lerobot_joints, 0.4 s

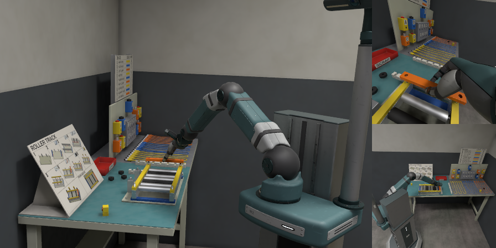R joints 103 52 78 1 45, -81 -740 102, 34 -41 -85, -74 -67 3, 8, tips 16 31 125, 15 63 125, 7 45 63. Torso joints 645. Base. Camera 1066 656 628, -66 -73 -19, -74 67 4
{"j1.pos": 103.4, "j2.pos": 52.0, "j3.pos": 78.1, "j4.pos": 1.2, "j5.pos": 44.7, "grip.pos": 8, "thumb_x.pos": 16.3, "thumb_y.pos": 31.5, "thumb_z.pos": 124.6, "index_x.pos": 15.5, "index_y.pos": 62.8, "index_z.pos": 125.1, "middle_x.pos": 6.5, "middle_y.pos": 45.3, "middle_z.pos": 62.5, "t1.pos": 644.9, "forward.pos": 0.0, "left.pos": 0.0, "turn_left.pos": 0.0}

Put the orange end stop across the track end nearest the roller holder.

{"j1.pos": 103.4, "j2.pos": 52.3, "j3.pos": 78.1, "j4.pos": 0.9, "j5.pos": 44.7, "grip.pos": 0, "thumb_x.pos": 17.4, "thumb_y.pos": 47.0, "thumb_z.pos": 119.6, "index_x.pos": 18.1, "index_y.pos": 46.4, "index_z.pos": 119.4, "middle_x.pos": 6.5, "middle_y.pos": 44.5, "middle_z.pos": 63.1, "t1.pos": 645.0, "forward.pos": 0.1, "left.pos": 0.0, "turn_left.pos": 0.0}
